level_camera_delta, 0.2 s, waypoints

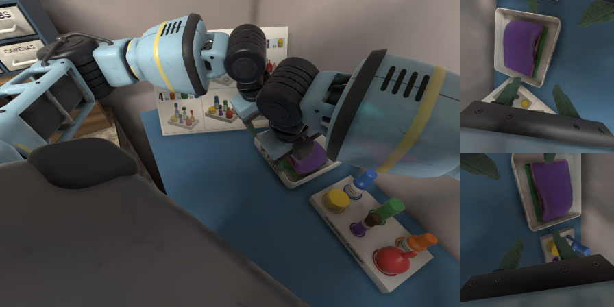R 142 366 273, 29 94 16, 84 -34 43, 60. L 90 365 382, 30 94 16, -83 34 -43, 65. Base. Head 36 52. Camera 483, 0 79 62, 100 0 0

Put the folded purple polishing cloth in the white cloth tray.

R497496477498497502512 L489497488499498503506 E500500
